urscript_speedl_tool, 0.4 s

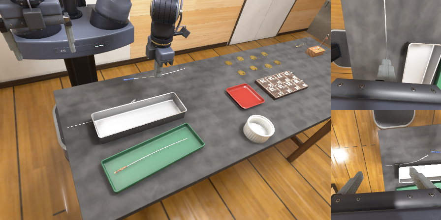R -261 317 454, 0 100 0, 89 0 45, 110. L 27 461 588, 0 100 0, 42 0 -91, 0. Camera 551, 9 74 67, 99 -12 0

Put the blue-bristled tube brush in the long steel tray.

speedl(in_tool([0.000, 0.000, 0.000, 0.00, 0.00, 0.00]), a=5) # right
rq_move(0) # right
speedl(in_tool([-0.007, 0.009, -0.001, 0.00, 0.00, 0.00]), a=5) # left
rq_move(254) # left
